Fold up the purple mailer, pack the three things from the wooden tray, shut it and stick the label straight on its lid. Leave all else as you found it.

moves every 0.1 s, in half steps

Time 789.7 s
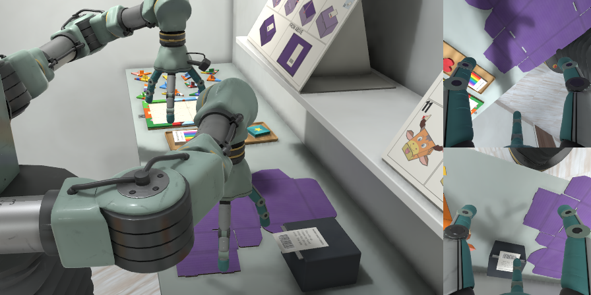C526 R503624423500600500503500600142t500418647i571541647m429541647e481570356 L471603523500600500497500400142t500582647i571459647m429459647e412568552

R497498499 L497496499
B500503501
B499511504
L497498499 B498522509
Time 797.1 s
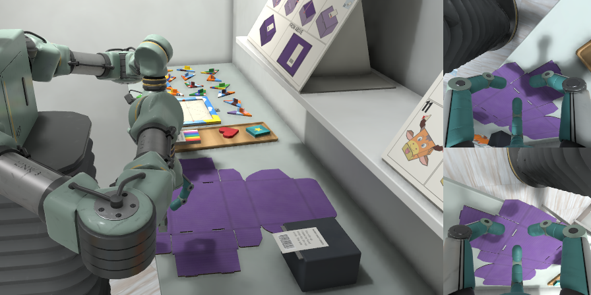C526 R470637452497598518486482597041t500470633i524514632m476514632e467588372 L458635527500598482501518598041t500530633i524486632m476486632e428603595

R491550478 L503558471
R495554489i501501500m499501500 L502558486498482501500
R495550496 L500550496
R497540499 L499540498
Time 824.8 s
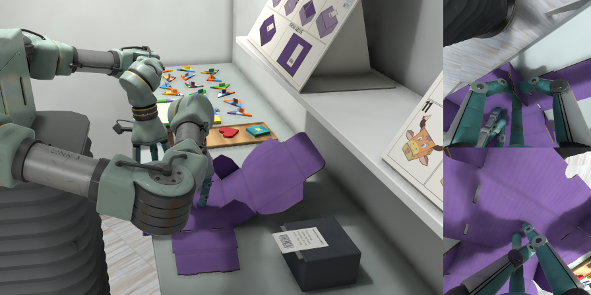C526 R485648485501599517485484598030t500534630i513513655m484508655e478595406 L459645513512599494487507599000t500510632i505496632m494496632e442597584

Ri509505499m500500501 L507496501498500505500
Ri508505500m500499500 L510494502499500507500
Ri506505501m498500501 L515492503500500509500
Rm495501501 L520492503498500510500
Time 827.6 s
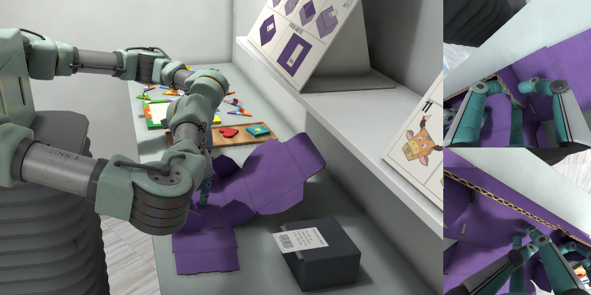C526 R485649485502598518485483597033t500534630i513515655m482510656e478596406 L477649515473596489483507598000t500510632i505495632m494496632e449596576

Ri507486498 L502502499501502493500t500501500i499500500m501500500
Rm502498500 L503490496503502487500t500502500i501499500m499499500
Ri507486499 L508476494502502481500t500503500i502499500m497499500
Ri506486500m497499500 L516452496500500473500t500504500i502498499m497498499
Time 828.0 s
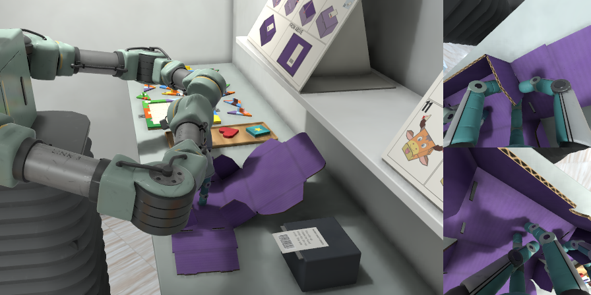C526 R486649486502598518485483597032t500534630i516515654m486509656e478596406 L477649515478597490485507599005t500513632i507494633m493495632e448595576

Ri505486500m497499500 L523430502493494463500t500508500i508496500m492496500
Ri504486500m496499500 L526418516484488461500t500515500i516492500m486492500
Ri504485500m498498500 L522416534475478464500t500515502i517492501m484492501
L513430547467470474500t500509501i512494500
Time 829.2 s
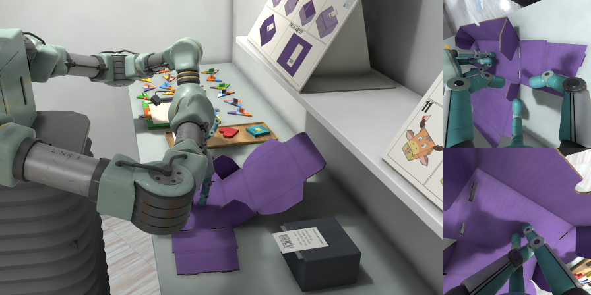C526 R485648486501598518486483597029t500534630i512513656m485506655e478596406 L481631530509580441441552562044t500530632i525485632m474485633e420606599

Ri509485499m499502500 L504522478444470531500
Ri508485499 L506526468444472531500
L504526464444474531500
Ri506484499 L504526464444474531500
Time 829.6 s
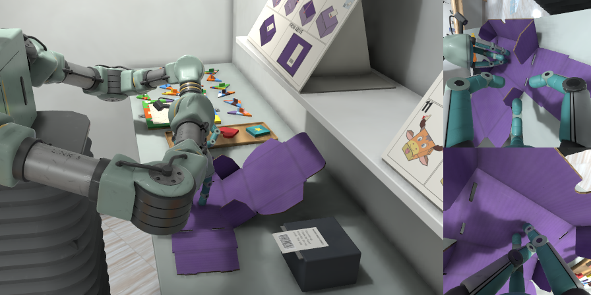C526 R485648486500598518486483597030t500534630i513513656m485508655e478596406 L482634525508561421425556535044t500530632i525485632m474485633e415618596

L505526466446476530500
Ri506483499 L504524469453478526500
Ri508484499 L502518474462482522500
Ri508484499 L502512481474488515500
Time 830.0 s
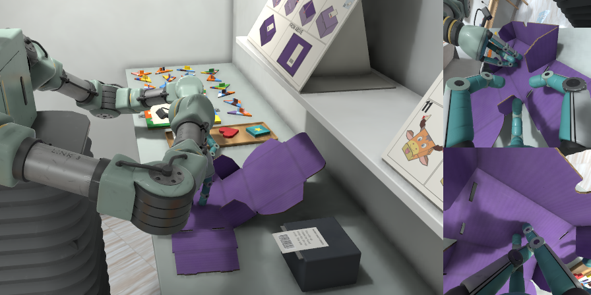C526 R486649486501598518486483597030t500534630i512513656m485508655e478596406 L483637520511539409414550511044t500530632i525485632m474485633e410629591

Rm501499500
Ri507486499m501498500 L502502495
hold
Rm500499500
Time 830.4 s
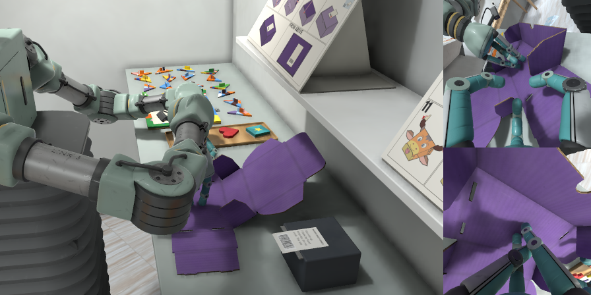C526 R486649486501598518486483597028t500534630i512511655m486508655e478596406 L483638519512534407412547505044t500530632i525485632m474485633e409632590

Ri508487499
Ri508488498m499500500
hold
Ri508488498 L501498497
Ri507488497 L502498495
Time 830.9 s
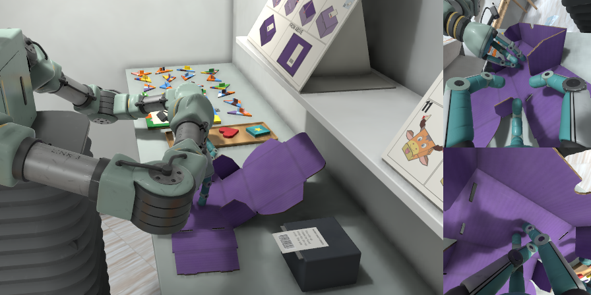C526 R485648486501598517486483597030t500534630i514512654m485508655e478596406 L483638519512534407412547505044t500530632i525485632m474485633e409632590

Ri505487497
Ri505487498m500500501
Ri504487499 L501498497
Ri502489500m497500501
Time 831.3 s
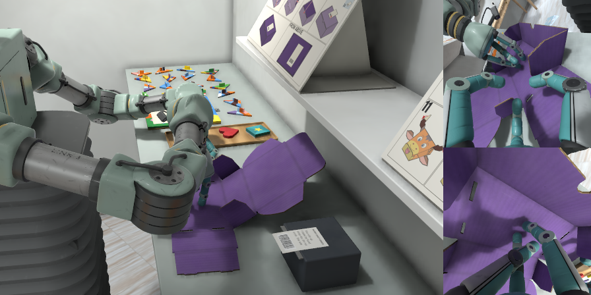C526 R486649486502598517486483598029t500534630i516509653m487508655e478596406 L483638519512534407412547505044t500530632i525485632m474485633e409632589

Ri502490500m499499500
Ri503491500m497500500
Ri504494502m499498500 Li501500500
Rm496499500 Lt500510506i509495506m491495506
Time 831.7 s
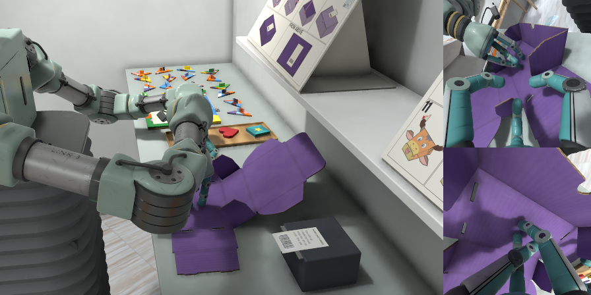C526 R486649486502599517486484598026t500534630i514501652m486509655e478595406 L483638519512534407412547505044t500530632i526485632m474485633e409632589

Ri505503503 Lt500535510i532482512m468481512
Ri503503502m496500500 Lt500559504i555468504m445468504
Ri504505503m498499500 Lt500565488i558467490m442467490
Ri504506503m499498500 Lt500545485i538478486m462478486
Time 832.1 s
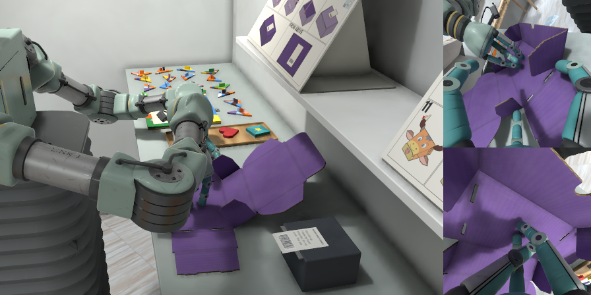C526 R485648485501599516485484598026t500534630i511502653m484509655e478595406 L483638519512534407412547505142t500587639i576456641m424456641e409632589

Ri505507503 Lt500521488i520489487m480489487
Ri505508503 Lt500507496
Ri505508502m500498500 Lm497498497
Ri507511503 L501500497i501499499
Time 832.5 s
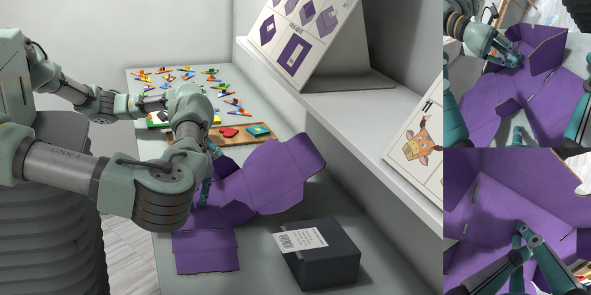C526 R485648485501599516486485598026t500534630i510502654m483509656e478595406 L483638518512534407412547505142t500609627i595445629m405445629e409632589

Ri507512503 L507506487
Ri508514503m501497500 L512512476
Ri510514503 L513514464
L512512458
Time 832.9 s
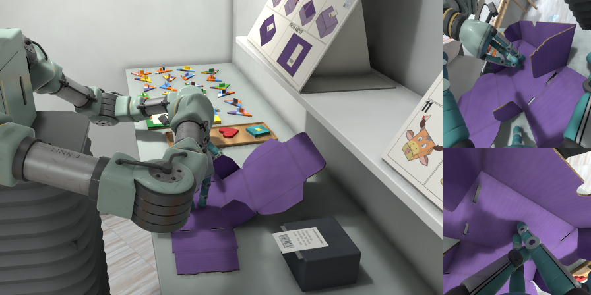C526 R486648485501599516485485598025t500534630i510503654m485509656e478595406 L484639515512534407412547506142t500609627i595445629m405445629e411633588

Ri510515503m498498500 L508508458
Ri510516503m497497500 L505504457
Ri510517502 L504500460
Ri511518502 L506498463
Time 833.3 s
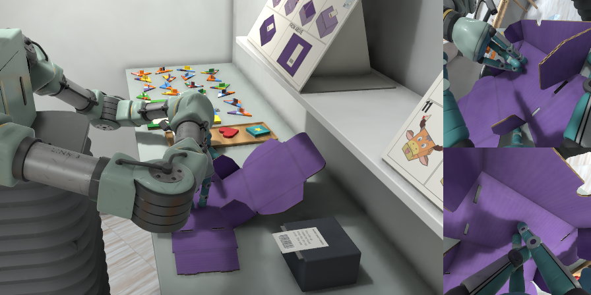C526 R486648485501599516485485598026t500534630i510504654m484509656e478595406 L485640509512534407412547505142t500609627i595445629m404445628e413634584

Ri511519502 L505494470
Ri511520502 L504494473
Ri511521502m498497500 L503494479
Ri510522501 Lt500498501
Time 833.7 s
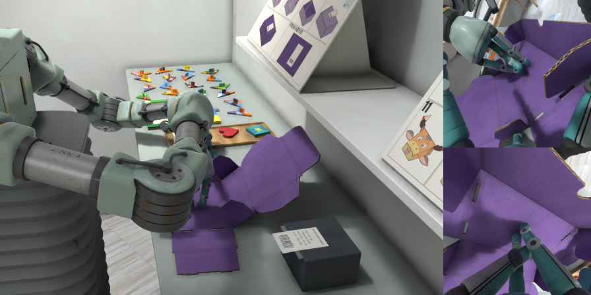C526 R486648485502599516485485598027t500534630i511510655m486507655e478595406 L486640507513535407412547505142t500611626i595445629m402445627e414635583

Ri510521500 Lm503500502
Rm497499500 Lt500497501m504499502
Ri507513499 Lm504499503
Ri512514499 Lm504499503
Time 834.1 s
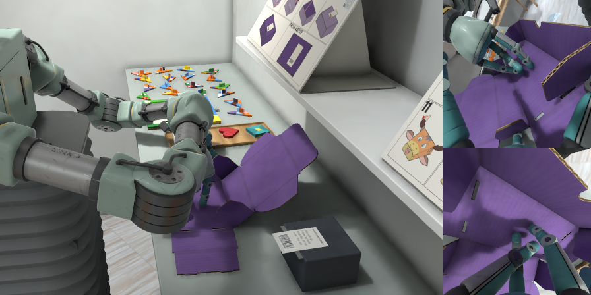C526 R486649485504599517485484598035t500534630i516526655m488506654e478595406 L486640507513535407412547505142t500608627i595445629m402445627e414635583

Ri506507499 Lm505499503
Ri505502500m493501501
Ri497489502m493502502 L501494488t500498502i496502503m505500503
Ri494486502m492502502 L499490489i488507508m502500501
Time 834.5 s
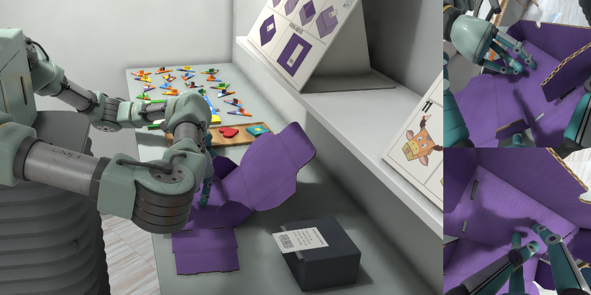C526 R486649486504598517485484598040t500534630i520530655m487505654e478595406 L486640506514535407412546504142t500608627i593446630m404445628e414635583

Ri492483501 L496484493i489507509
Ri494482500m494503502 L495480496t500499501i489506508
Ri494481499m494504502 L496478497i491505507
Ri494479499m494505502 L497478499i494503504
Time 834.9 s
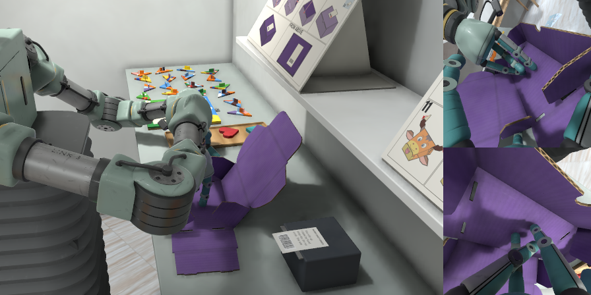C526 R486649486503598517485483597038t500534630i517527656m486505654e478596405 L485638507514535407412547504142t500608627i580454640m403447628e413635584

Ri494479498m495505502 L496476502i495503504
Ri495478498 L496476502t500496504i495503503m506501505
Ri496478498m494506502 L496476502t500495504i494504503m507501505
Ri494475497m493507502 L498478501
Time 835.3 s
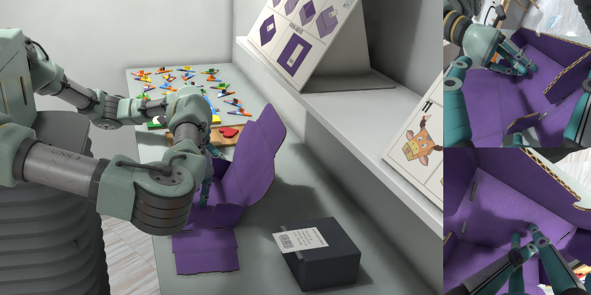C526 R486649486503598518486483597036t500534630i516525656m486505655e478596405 L485636507513534407412547505142t500607629i574457644m404447629e414634584

Ri493474496m493508502 L498478501m507502505
Ri493472496 L498482501
Ri493472495m493509502 L498484501
Ri493471495m493510502 L500490500
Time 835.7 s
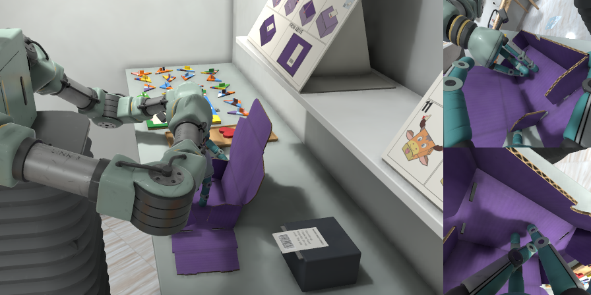C526 R486649486502598518486483597034t500534630i514522656m485504655e478596405 L484634508513534407412547505142t500606630i573458644m406448631e414633585

Ri493470494m493511502 Lt500495504i497502502m506502505
Ri494469494m494511502 L501500497t500492506i494503504m510504507
Ri494468493m495511502 L501504497t500491506i493504503m511505507
Ri493467493m495513503 Li493504503m512506507
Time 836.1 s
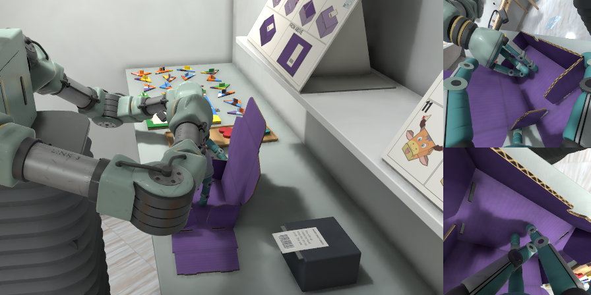C526 R485649486502598518486483597034t500534630i513520656m484505655e478596405 L484634508512534407412547505142t500602633i567462647m411450633e414633585

Ri492468492m495513502 Lt500491506i493504503m511506507
Ri492468491m497512502 Lt500491506i493504503m511506507
Ri494469491m497509501 Lt500490506i492504502m511507507
Ri495468491m498506501 Lt500490506i492504502m513508508
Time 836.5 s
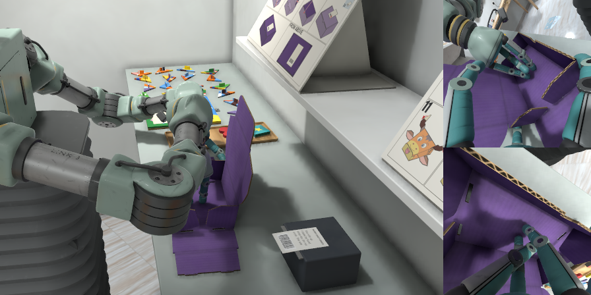C526 R485649486501598518485482597034t500534630i509512654m480517657e478596406 L484634508512534407412547505142t500596637i558466650m416452637e414632586

Rm500501500 Lt500490506i492504502m513509508
Ri496471491m503493499 Lt500490505i492505502m514509508
Rm504494498 Lt501490505i491505501m514510508
Ri503494499m502493499 Lt501488506i491506500m516511508
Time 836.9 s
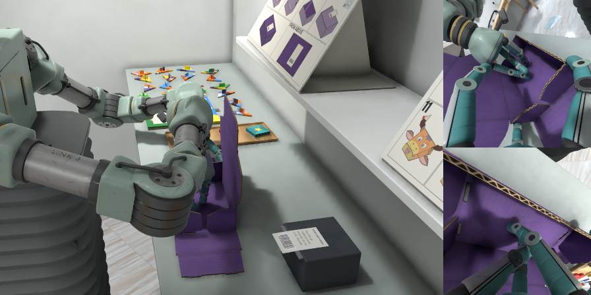C526 R486649485504598518485483597035t500534630i505484646m486521656e478596405 L485634508513534407412547505140t500589641i549472652m423456641e414633585

Ri506518507m500490499 Lt500494503i496502500m509506505
Ri506524509m500487499 Lt500501499i504498500m499499499
Ri503522507m499486499 Lt500503498i506496500m497498498
Ri508524508m500483499
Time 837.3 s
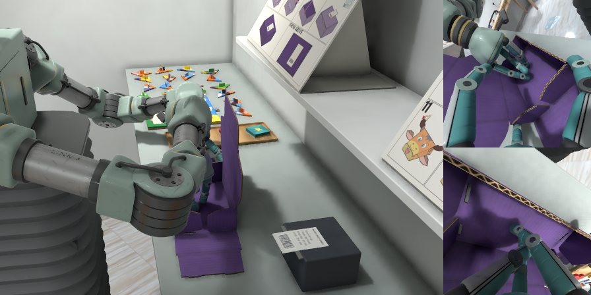C526 R486649485504598517485483598030t500534630i502493649m484523656e478596405 L485634508512534407412547506142t500592639i550471652m419453639e414633585

Ri511525507m501481498 Lt500500501
Ri513525507m502479498 Lt500499501
Ri516527507m503478498 Lt500498501m503503502
Ri519525506m500480498 Lt500496502
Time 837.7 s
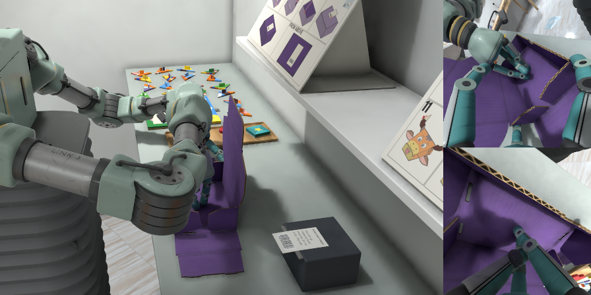C526 R486649485504598517485484598024t500534629i502501652m484517656e478595405 L485634508512534407412547506142t500594639i551470652m419452638e414633585

Ri519526505m502478497 Lt500495502m504504503
Ri519527505m502477496 Lt500494502m504505503
Ri519526504m503477495 Lt500494502m505505504
Ri519523503m502478495 Lt500494502m505506504
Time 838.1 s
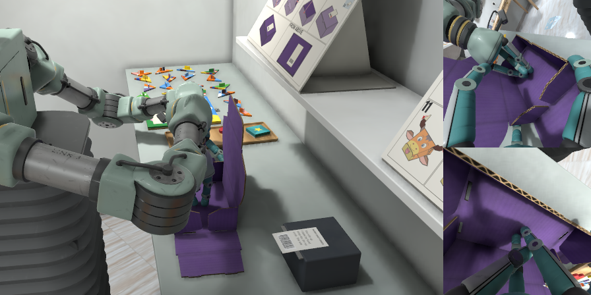C526 R487649485505598517485484597031t500535629i508518655m483506655e478595406 L485634508512534407412547506142t500591640i551470652m419453639e414633585

Ri518518502m503481495 Lm505506504
Ri510512500 Lm505506504
Ri512505500m502487496 Lt500498501m505506503
Ri512502500m502490497 Lm505507503
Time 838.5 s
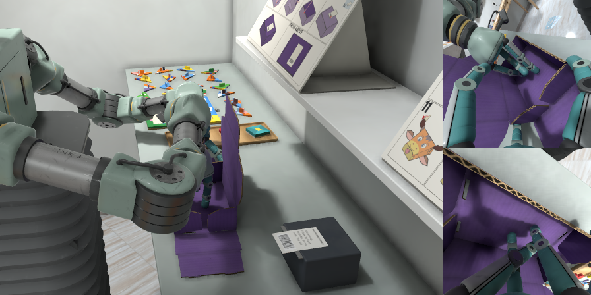C526 R486649486506598517484484597040t500534630i516529656m484497654e478595406 L485634508513534407412547505142t500590640i551470652m421454640e414633585

Ri503492500m501492498
Rm501495498 Lt500496502
Ri503491500m501497499 Lt500495503
Ri504492500m502499499 Lt500494503
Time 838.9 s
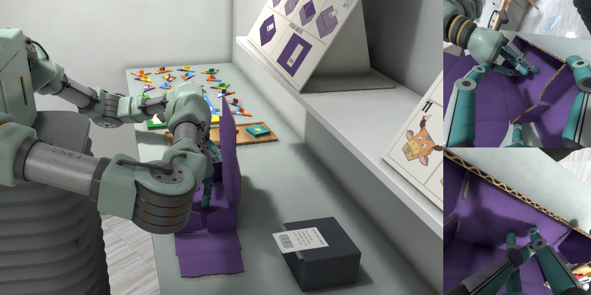C526 R486649486505598517485484597038t500534630i515525656m484495653e478595406 L484634508512534407412547505142t500590640i551470652m422456640e414633585

Ri504490500m502501500 Lt500493503
Ri504489500m502503500 Lt500493503
Ri504487499m502504501
Ri503486499m502506501 Lt500493504
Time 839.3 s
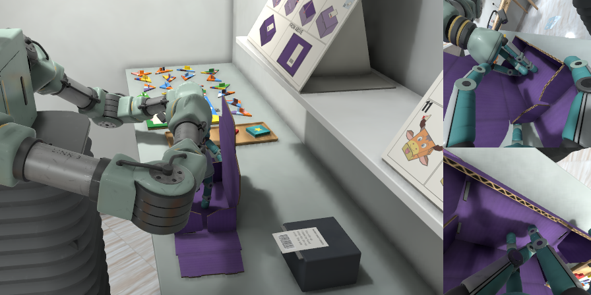C526 R486649486504598517485483598038t500534630i514525656m483496654e478595406 L484634508512534407412547506142t500588641i551470652m422456640e414633585

Ri506486499m503507501
Ri506483498m502509501 Lt500493504m503504503
Ri505481498m502510502 Lt500493503
Ri502480498m502512502
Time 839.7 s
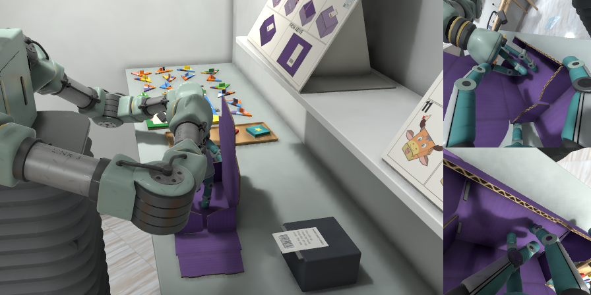C526 R486649486504598517486483598037t500534630i518522654m484496654e478595406 L484634508512534407412547506142t500587643i551470652m421455641e414633585

Ri501479498m502513502 Lm503504502
Ri500480498m503514502
Ri500479498m503516502 Lt500495502
Ri500478498m503517502
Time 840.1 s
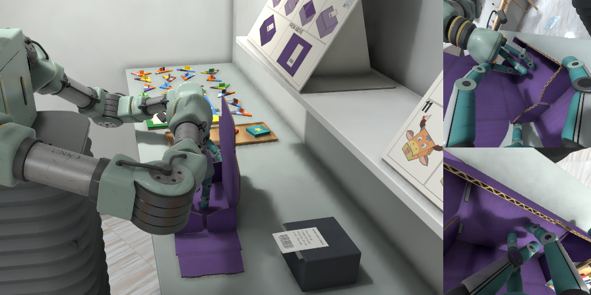C526 R486649485503599517486484598032t500534630i516516654m484500655e478595406 L484634508512534407412547506142t500587643i551470652m421455640e414632586

Ri500479498m503518501
Ri500481499m502516501 Lt500496501m502504501
Ri500485499m500512500
Ri502488500m498510500
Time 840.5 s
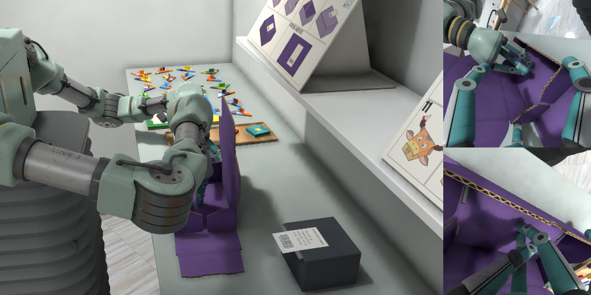C526 R485649486501599517486484598026t500534630i509503652m490517655e478595406 L484634508512534407412547506142t500586642i551470652m421455640e414633585

Ri503489500m494502501 Lt500497501
Ri503490500m495493500
Ri504491500
Ri505492500m496494500 Lt500496502
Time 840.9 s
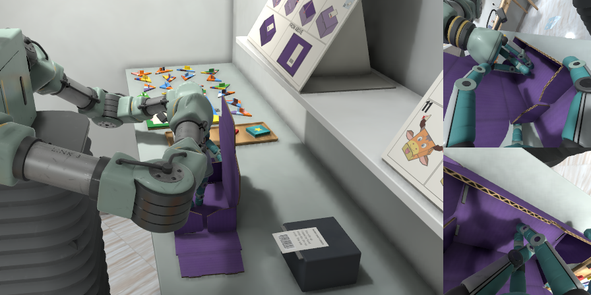C526 R485649486501599516485484598021t500534630i508502653m490509655e478595406 L484634508512534407412547506142t500587642i551470652m421455640e414633585

Ri506494501m497497500
Ri508495502m498499500
Ri509497502m498500500
Ri508497502m498501500
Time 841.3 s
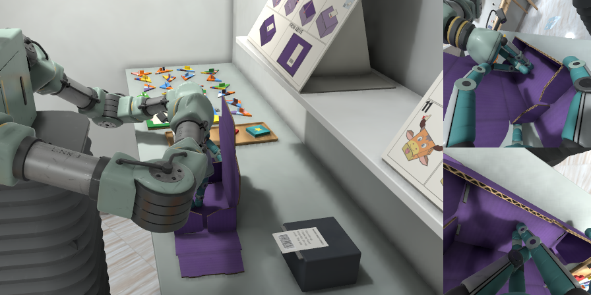C526 R485648486501599516486484598018t500534630i509503654m493504654e478595406 L484634508512534407412547506142t500587642i551470652m421455640e414633585

Ri511500502m494503502 Lm502504502
Ri511501502m494503502 Lt500495502
Ri511501502
Ri511502502m496502501
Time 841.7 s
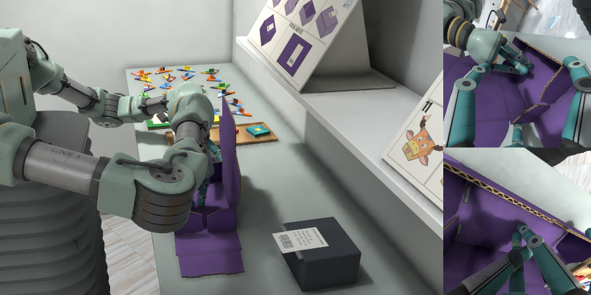C526 R485648485501599516486484598022t500534630i509504654m488506655e478595406 L484634508512534407412547506142t500587642i551470652m421455640e414633585

Ri511503502m496503501
Ri510503502m493504501 Lm503503503
Ri512505503m496502501
Ri513507503
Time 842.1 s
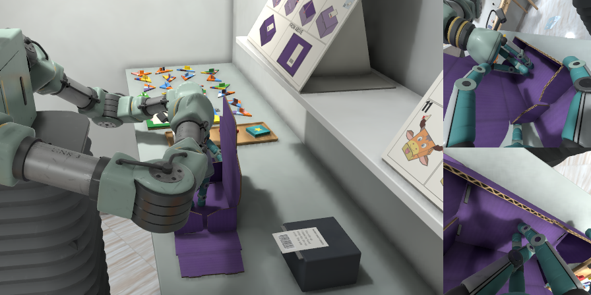C526 R485648485501599516486484598024t500534630i510505654m486507656e478595406 L484634508512534407412547506142t500587642i551470652m420455640e414633585

Ri513508503
Ri514509504m498501500 Lm504504502
Ri512509504 Lt500495502
Ri512510504 Lm504504502
Ri515512504m498500500 Lm504504502
